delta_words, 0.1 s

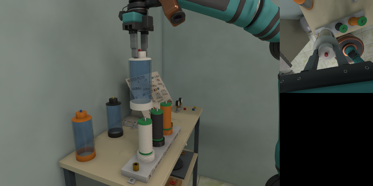R -1 7 616, 0 100 0, 58 0 82, 43. Camera 421, -1 23 97, 100 3 0

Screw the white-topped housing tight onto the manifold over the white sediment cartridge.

R right 9 down 19 near 8 ccw 4 close 10
